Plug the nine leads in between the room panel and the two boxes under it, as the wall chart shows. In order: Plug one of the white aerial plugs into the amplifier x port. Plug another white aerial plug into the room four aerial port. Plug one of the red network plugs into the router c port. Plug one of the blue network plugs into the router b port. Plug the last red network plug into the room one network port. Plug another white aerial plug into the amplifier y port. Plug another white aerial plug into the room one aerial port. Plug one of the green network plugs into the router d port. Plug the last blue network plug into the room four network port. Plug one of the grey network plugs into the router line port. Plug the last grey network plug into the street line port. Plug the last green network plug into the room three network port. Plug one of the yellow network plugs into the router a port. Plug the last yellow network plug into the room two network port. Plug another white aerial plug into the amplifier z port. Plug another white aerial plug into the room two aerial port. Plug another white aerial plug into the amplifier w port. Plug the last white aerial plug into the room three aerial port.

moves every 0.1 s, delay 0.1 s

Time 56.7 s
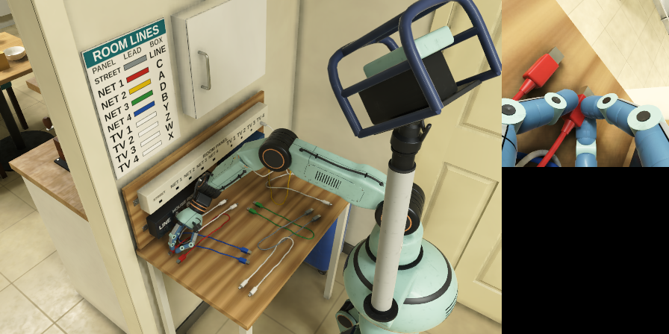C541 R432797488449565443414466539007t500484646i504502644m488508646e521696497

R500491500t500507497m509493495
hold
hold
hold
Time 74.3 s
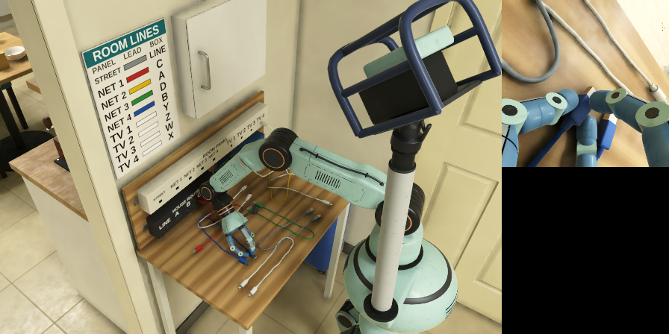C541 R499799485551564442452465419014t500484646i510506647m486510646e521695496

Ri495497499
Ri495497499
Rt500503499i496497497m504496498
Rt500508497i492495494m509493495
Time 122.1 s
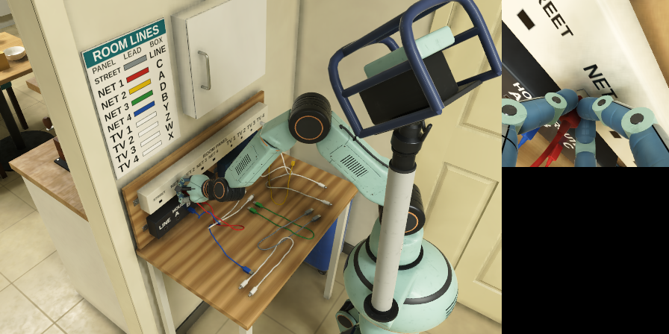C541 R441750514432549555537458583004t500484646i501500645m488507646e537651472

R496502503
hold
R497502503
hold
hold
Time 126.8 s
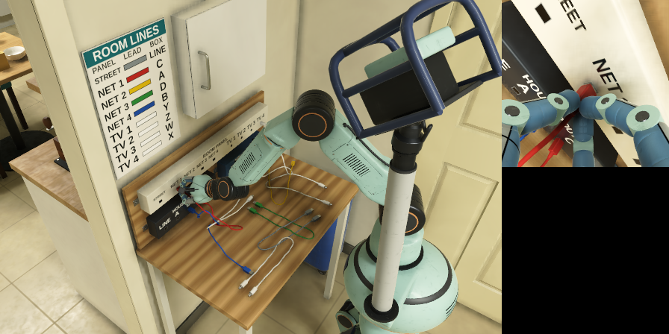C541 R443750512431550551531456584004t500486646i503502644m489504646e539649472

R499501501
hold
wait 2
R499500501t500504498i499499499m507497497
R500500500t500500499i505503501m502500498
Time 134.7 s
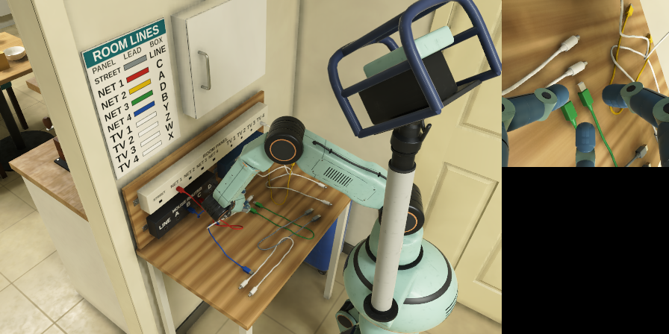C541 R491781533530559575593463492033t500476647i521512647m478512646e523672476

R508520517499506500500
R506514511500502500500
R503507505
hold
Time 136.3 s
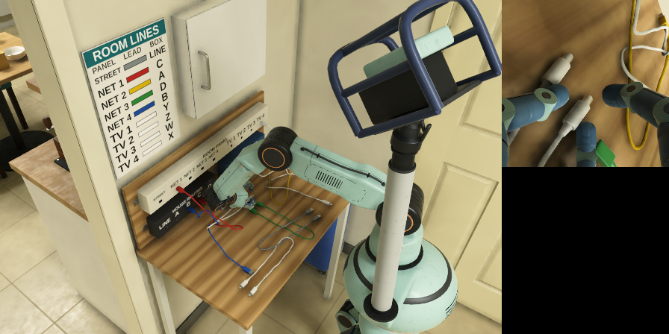C541 R497797553543560567590463475033t500476647i521512647m480513646e520691492

R504502497
R505501496m496499501
R505501495m495499502
Rm494499502
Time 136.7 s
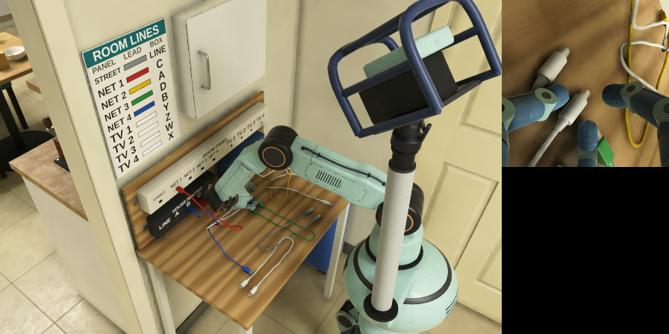C541 R498797552543560567590463476031t500476647i521512647m482513646e520690491

R501501499
R498501502m494499501
R495502503
R495502503m495499501
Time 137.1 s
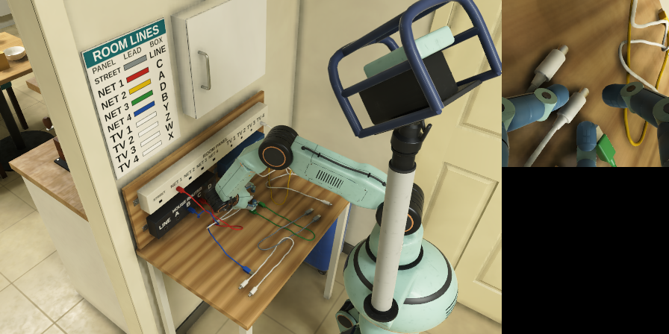C541 R498798552543560567590463476033t500476647i521512647m479513647e520690491

R496502502m495497500
R497504501
R498506500m496495500
R499506499
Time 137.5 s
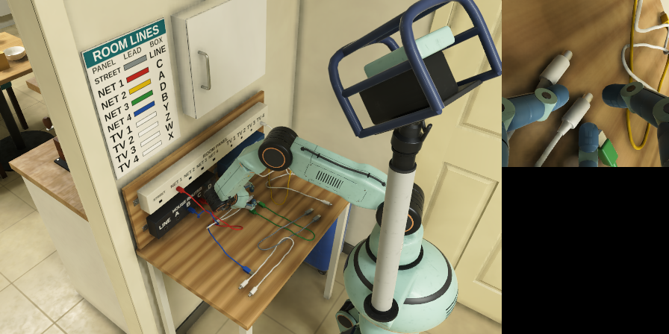C541 R497798553543560567590463476034t500476647i521512647m480516647e520691492

hold
Rt500499500
Rm492493500
hold
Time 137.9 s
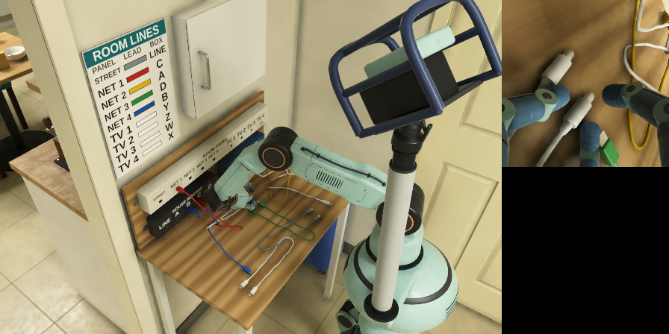C541 R497798553543561567590463476032t500476646i521512647m482515646e520691492

Rm491492500
Rt500509500i491495500m506492500
Rt500516499i492495501m509490499
Ri491495501m508491499
Ri492495500m504493499
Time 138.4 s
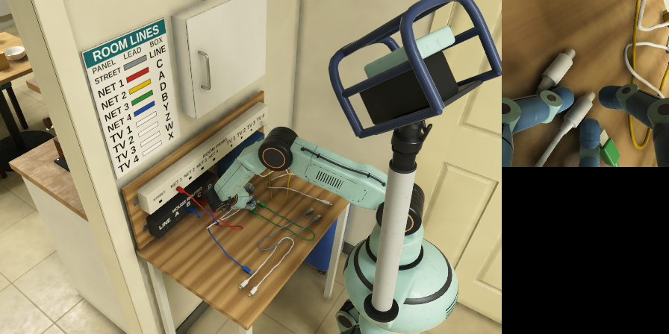C541 R497799552543561567590463476015t500487646i515509647m489511646e520692492

Rt500505499m503493499
hold
Rm504492499
hold
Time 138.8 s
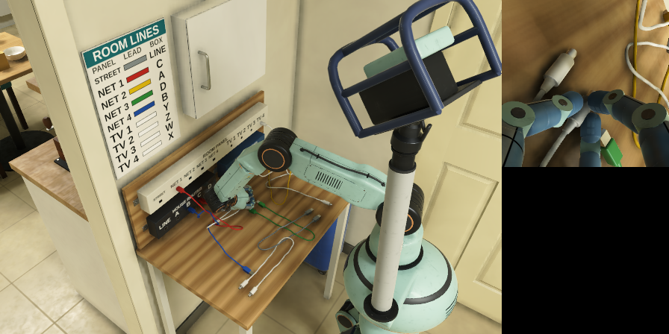C541 R497799552543560567590463476008t500489647i509505647m491511647e520692492

Rm505492498
Rt500505498m505491498
hold
hold
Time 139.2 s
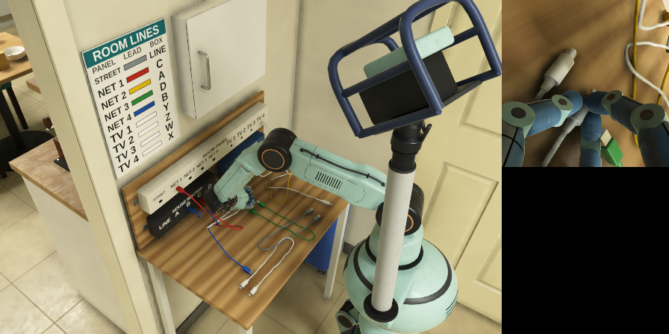C541 R497799552543560568590464475007t500488647i508505647m492511647e520692492

hold
R500503501
R500504501
hold
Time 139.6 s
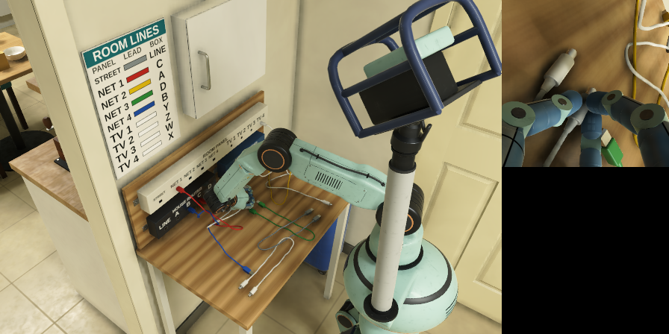C541 R497799552543560568590464475007t500488647i508505647m494511648e520692492

R500502500m504491498
R500500500m505491498
R501497501m506491498
R501493501
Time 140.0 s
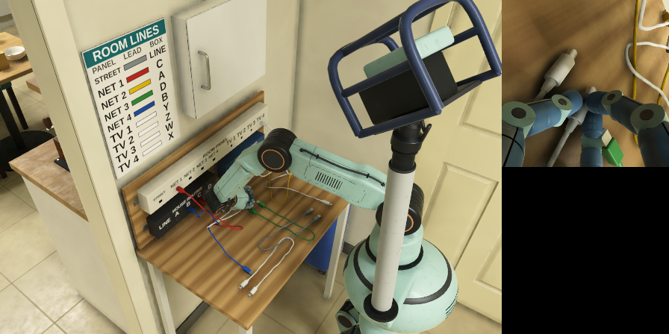C541 R497799552543560568590464475007t500488648i508505647m494511648e520692491

R500490500m506491497
R499488499m506491497
R500489499
R500493500
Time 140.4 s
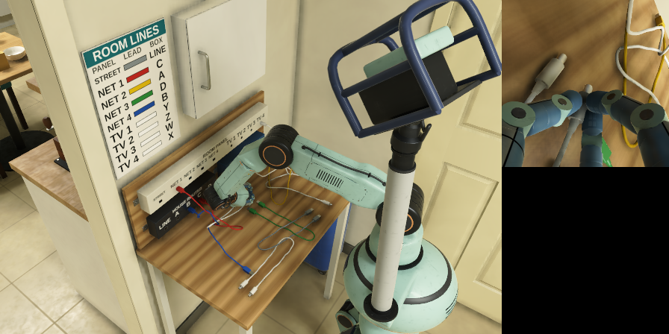C541 R497795552543560568590464476006t500488648i509505647m495510649e521689491

hold
hold
R502491500
R505482501501499501500
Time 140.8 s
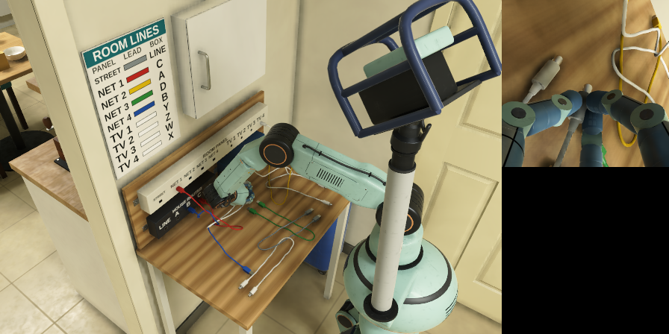C541 R497793553543560568590463476006t500488648i509504647m496510649e521687491

R515478503502497500500
R527479505501496498500
R540487507500494496500
R549496509500492496500
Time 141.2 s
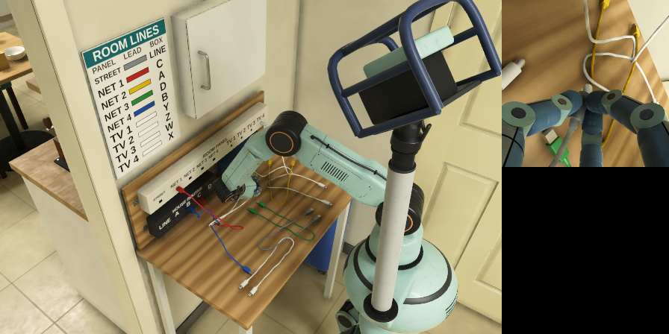C541 R505784554540558571591463480006t500488648i509504647m496510649e525677491

R553500510499492496500
R552500510497493497500i499501499
R553500512497495499500
R552499514497498501500
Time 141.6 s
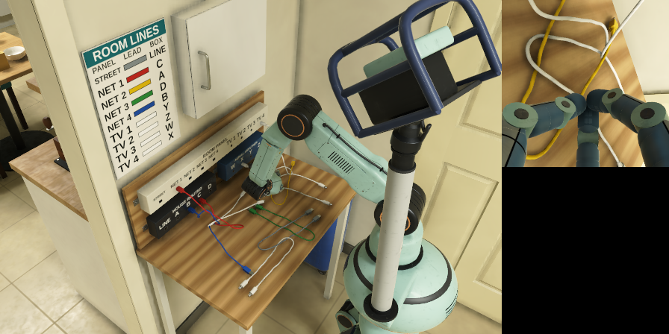C541 R531784559533559574591458492001t500492646i510504647m497505648e536665498

R546498517497502501500
R539496520499504501500
R535495522
R533495523500501500500
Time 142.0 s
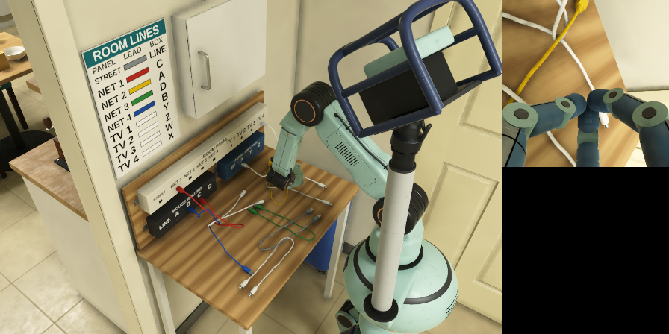C541 R547783567534561571591460491001t500492646i511504647m497505648e544661504

R532495523
R532495523
R531495521
R531494522
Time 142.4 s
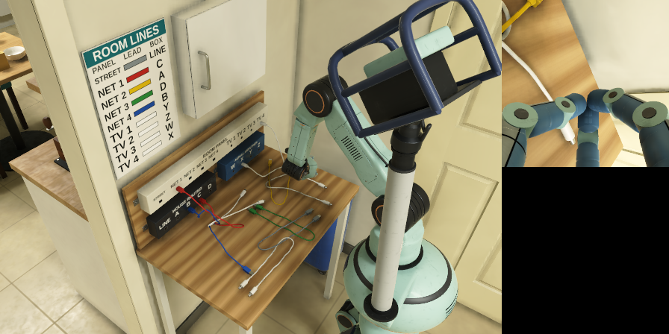C541 R563780578535561571591460490001t500492646i511504647m497505648e555658513

R530495522
R530495522
R529494521
R527495519
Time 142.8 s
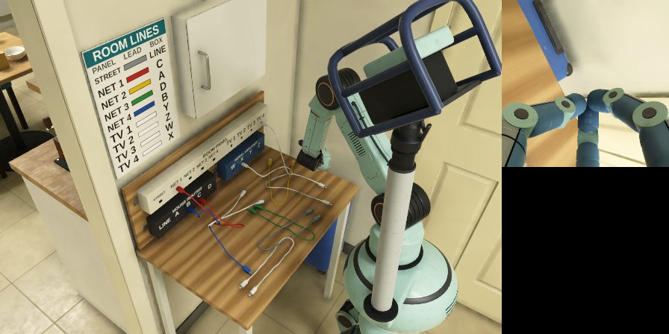C541 R575778586535562571591460490001t500492646i511504647m497505648e563657517

R524496517
R520497514
R516497511
R511498508
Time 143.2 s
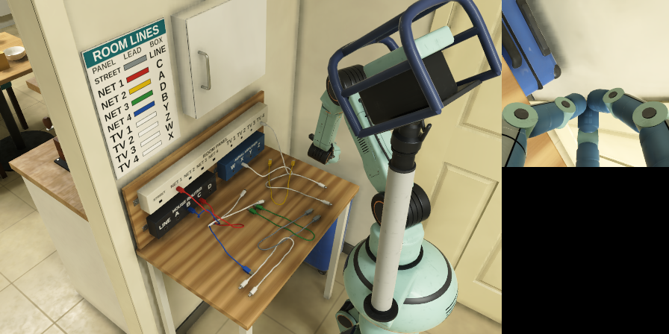C541 R585777593535562571591460490001t500492646i511504647m497505648e570656521

R506499504
hold
hold
hold
R496496494500499500500t500488501i506505500m486505499
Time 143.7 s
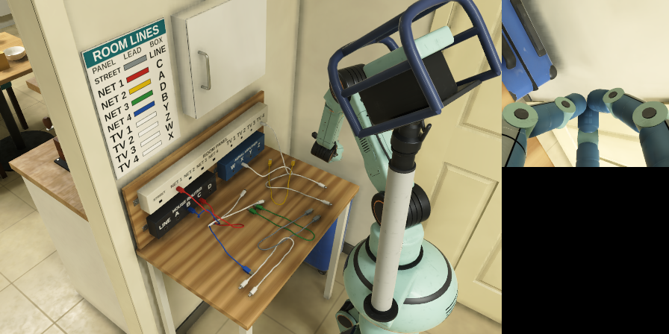C541 R587776595535561571591460490001t500492646i511504647m497505648e572655522

R491491487499498500500t500487501i508506500m485506499
R483488480499496500500m486506499
R476489476499493500500i504503500
R469490473498491500500
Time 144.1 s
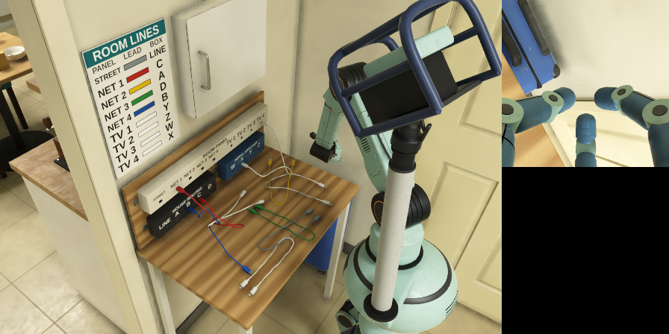C541 R581772588531562572591460495023t500480647i517510647m484510647e570650515

R464492472498490500500
R460494472498489500500
R458496472498488500500
R458498473498488501500
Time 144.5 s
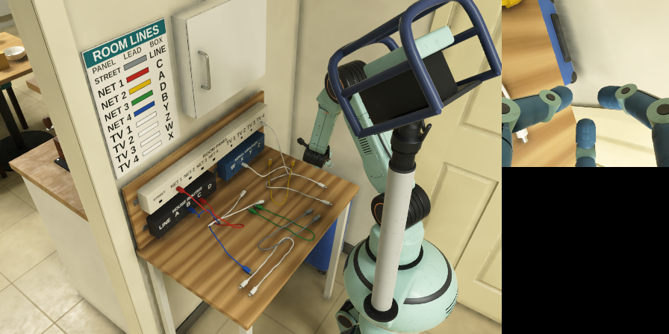C541 R567769577521564574591460509026t500479647i518510647m482511647e566646507

R458499474498489501500
R457500473499489501500
R457500474499489501500
R457499475500492500500
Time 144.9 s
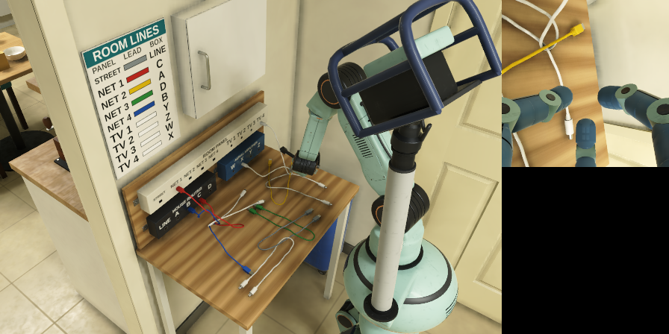C541 R546769564506565575588461527026t500479647i518510647m482511647e558644497

R457499475501494500500
R457500474502497500500
R456500473503498500500
R456499474503500501500
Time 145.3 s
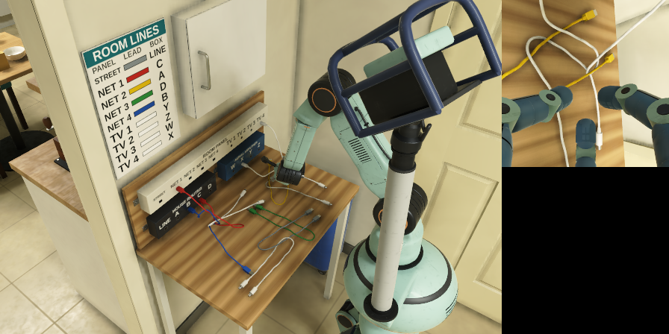C541 R529768554501564577586460532026t500479647i518510647m482511647e552645491

R456499474503502502500
R455501474503504502500
R455502475502505502500
R455507479501507503500
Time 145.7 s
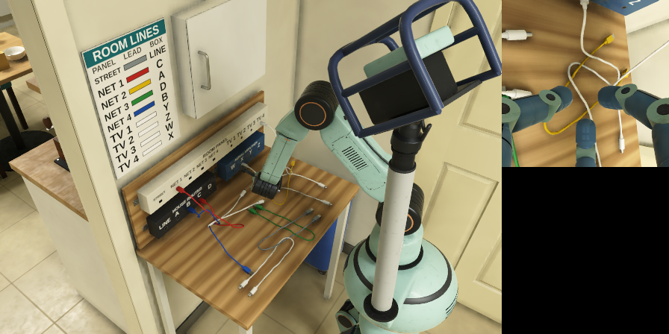C541 R510768543502560580587460528026t500479647i518510647m482511647e542650482

R456515485500508503500
R465527500500511502500
R475535513500513502500
R488534520500512501500
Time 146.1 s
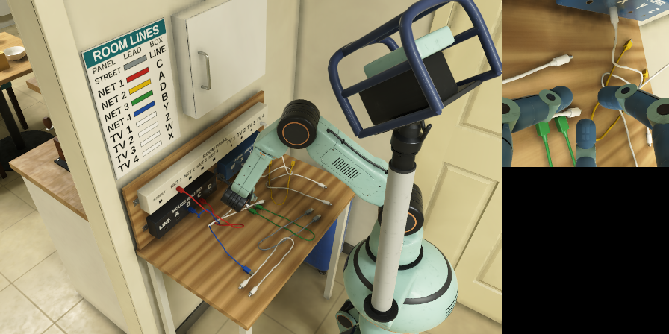C541 R492775537511560580592463515026t500479647i518510647m482511647e529663478

R498527520499509501500
R503520516500505500500
R503513511500503500500
R501507506
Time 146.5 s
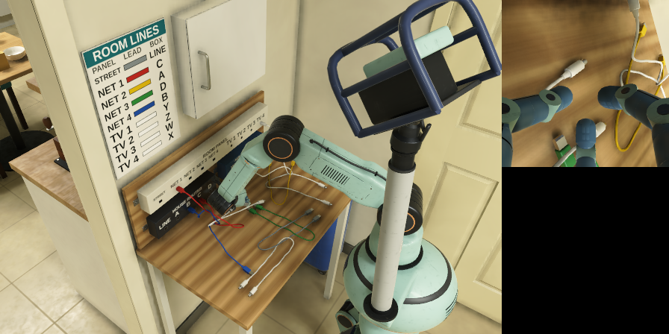C541 R490787545522560577593463502026t500479647i518510647m482511647e523677484

hold
hold
hold
R500504511
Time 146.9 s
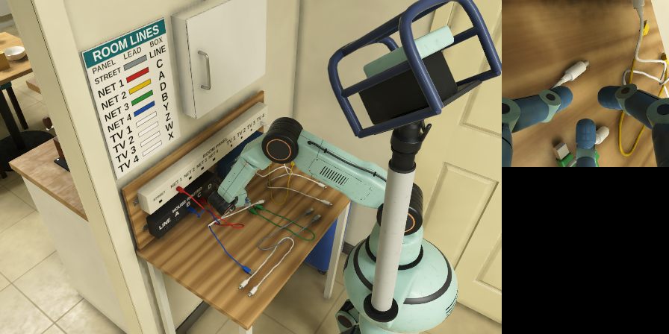C541 R490789546523560576593463501026t500479647i518510647m482511647e522679485

R500508523
R501510528500501500500
R501510526
R501512517
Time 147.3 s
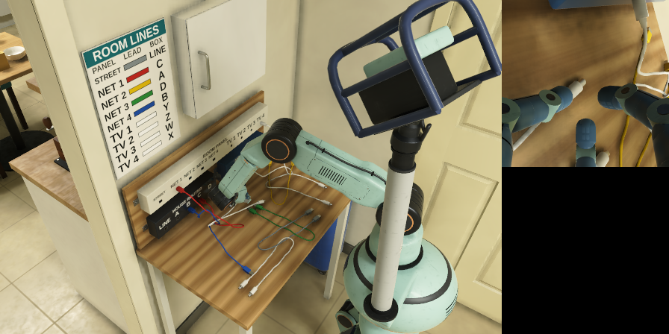C541 R490792556524560576593463500026t500479647i518510647m482511647e522682490

R501513509
R501511504
R501509501
R500507500
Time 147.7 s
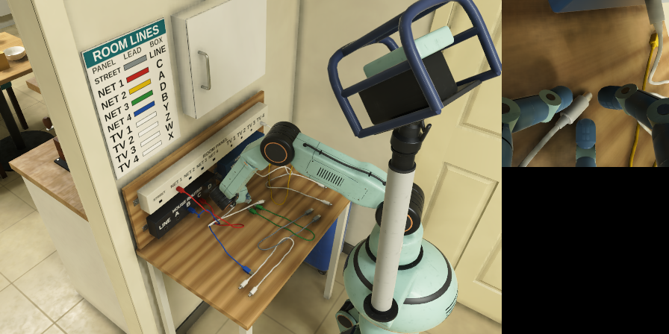C541 R491797560524560576593463500026t500479647i518510647m482511647e522687493

R500505500
R500504500
hold
R501503500500500500500m498498500
hold
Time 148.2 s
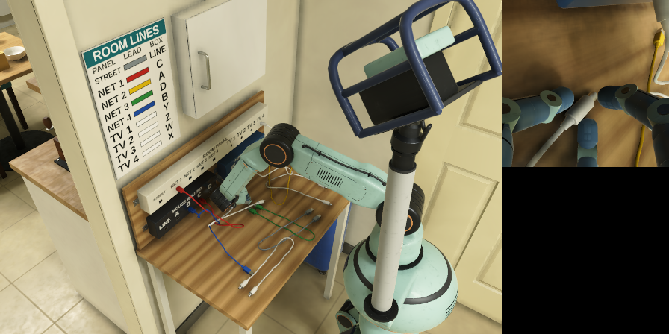C541 R491799560524560576593464500025t500480646i518510647m484512646e521689493

Rm497497501
Rt500508501i492495500m508493501
Rt500519495i491495500m513490495
hold
